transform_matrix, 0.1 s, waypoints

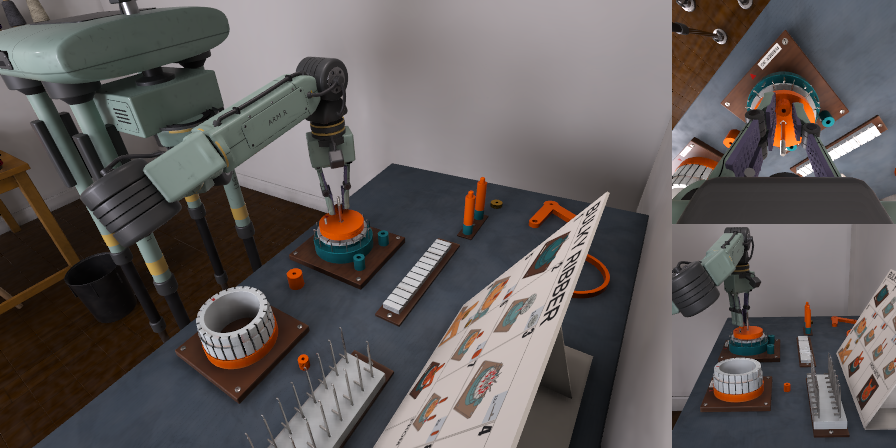R 528 93 106, 0 0 -100, 69 72 0, 19. Base. Camera 983 -438 516, -55 62 -55, 79 60 -11
matrix: -0.721 0.693 -0.001 0.528 0.693 0.721 0.002 0.093 0.002 0.001 -1.000 0.106; gripper: 0.019
base: 0.000 0.000 0.000

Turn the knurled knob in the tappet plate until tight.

matrix: -0.885 0.466 -0.001 0.528 0.466 0.885 0.002 0.093 0.002 0.001 -1.000 0.104; gripper: 0.007
base: 0.001 0.000 0.001
